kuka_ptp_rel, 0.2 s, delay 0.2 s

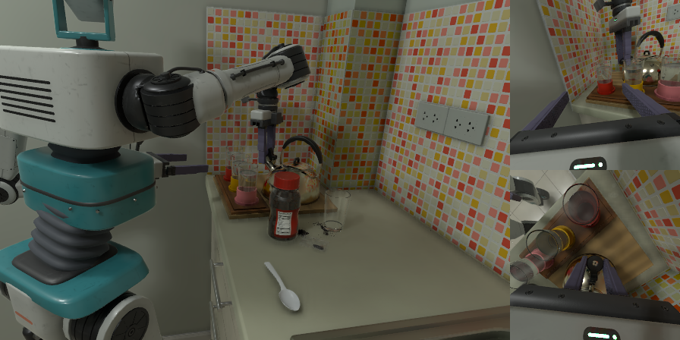R joints 106 20 -115 64 -69 81 -45, 580 -171 117, 0 -3 -100, 99 -11 0, 37. L joints -6 26 -50 131 133 43 56, 436 26 99, 92 -36 -13, -36 -93 -1, 128. Torso joints 386. Base. Camera -403 -654 437, 84 45 -32, 48 -87 5

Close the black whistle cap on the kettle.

R: PTP_REL {A1 -0.93, A2 -5.27, A3 -2.29, A4 -4.17, A5 -1.84, A6 3.60, A7 0.82}
R: GRIP(27.0)
